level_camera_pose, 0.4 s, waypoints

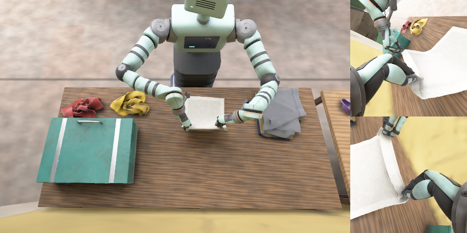R 45 951 278, 0 100 -8, 49 -7 -87, 0, tips 10 37 104, 17 36 103, 2 47 106. L 224 927 279, -1 99 -12, 100 1 -2, 0, tips 14 -31 105, 18 -43 106, 5 -41 105. Base. Camera 1135, -1 94 33, 100 1 0
R511738320500600492549493413000t500500500i500500500m500500500 L556732320499599488600501498000t500500500i500500500m500500500 B500500500

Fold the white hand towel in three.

R511745310500600492549493413000t507533480i498485491m502484492 L556739310499599486600501498000t503465480i497523487m500510494
